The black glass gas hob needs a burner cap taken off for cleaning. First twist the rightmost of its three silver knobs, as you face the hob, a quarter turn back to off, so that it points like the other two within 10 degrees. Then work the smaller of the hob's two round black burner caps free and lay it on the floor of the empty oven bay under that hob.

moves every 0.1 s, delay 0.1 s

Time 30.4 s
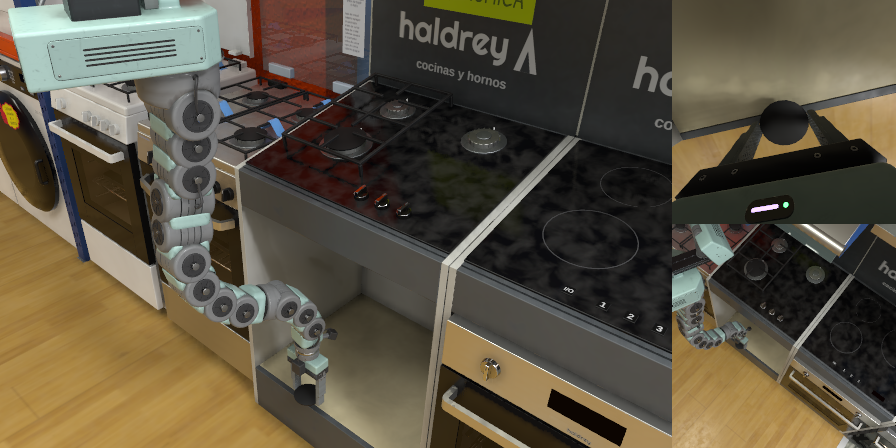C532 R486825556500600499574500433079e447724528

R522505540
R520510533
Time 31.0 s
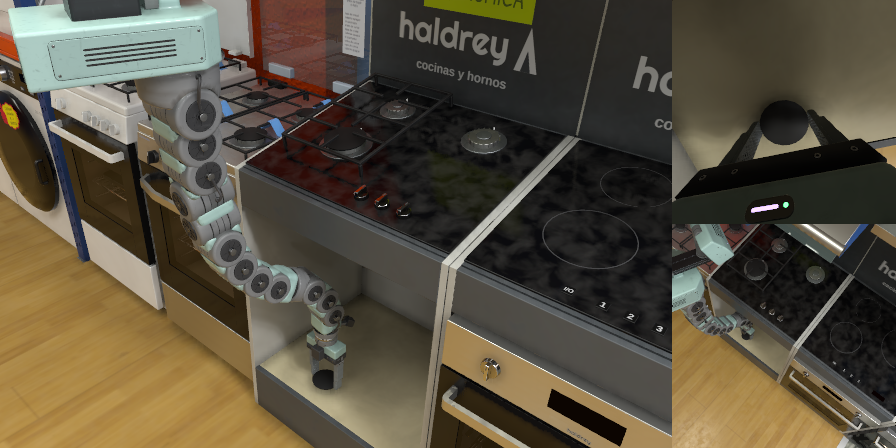C532 R497832573500600500574500433079e463723548

R502503502
hold
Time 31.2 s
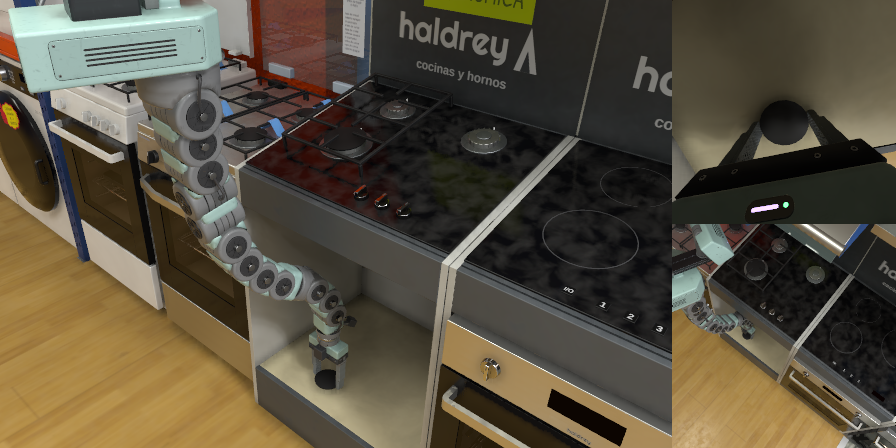C532 R497833574500600500574500433079e464722549

hold
hold
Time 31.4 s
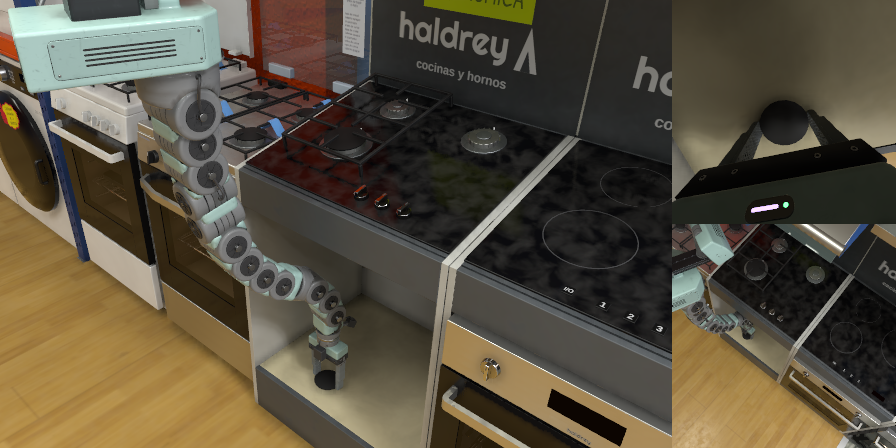C532 R497832574500600500574500433079e464722549

hold
hold
R500501500
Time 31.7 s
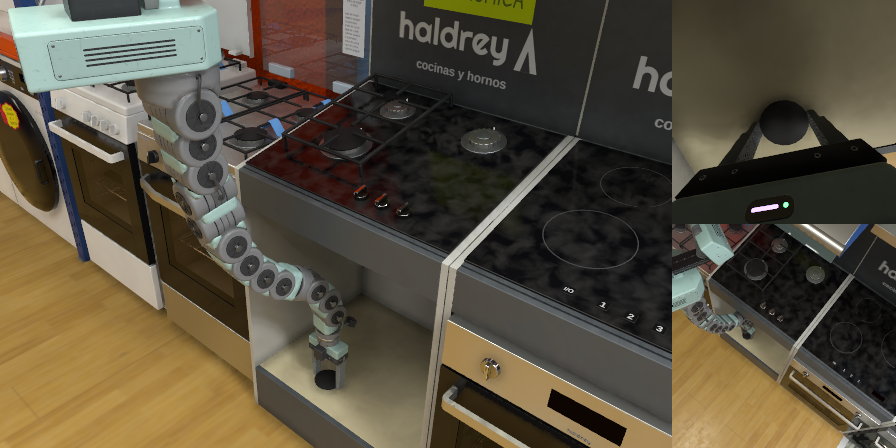C532 R497832574500600500574500433079e464722549

R501504500
R501505500
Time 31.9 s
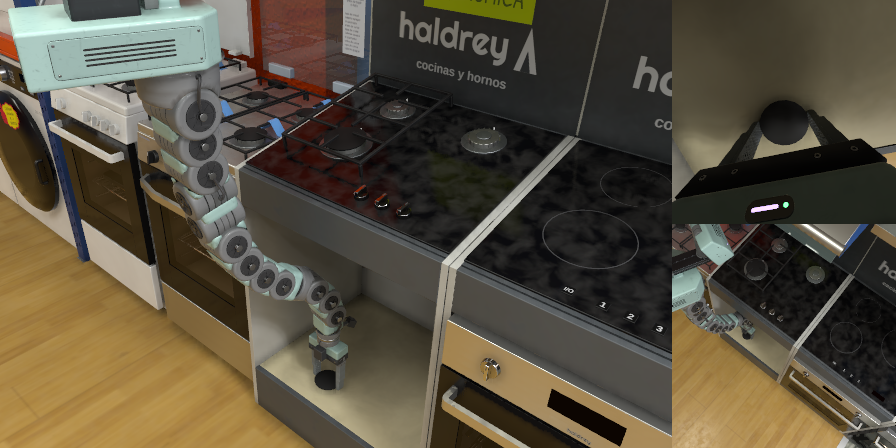C532 R497833574500600500574500433079e465722549

R501505501
R499506500
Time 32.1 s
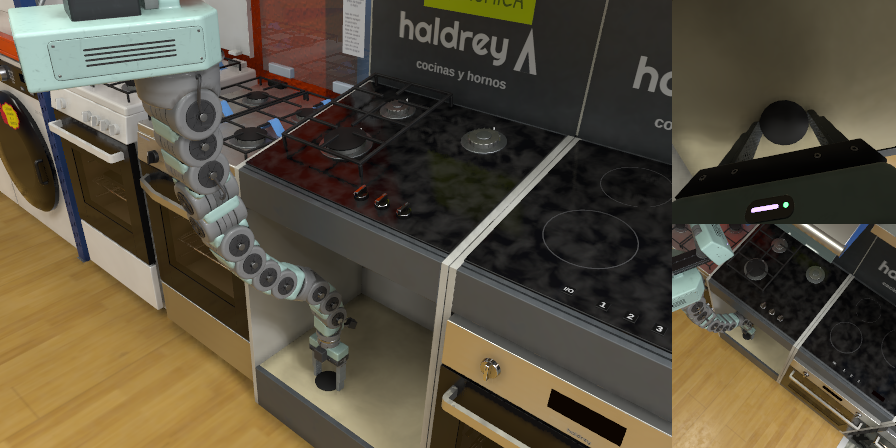C532 R498834574500600500574500433079e466722550

R500500500
R499500500
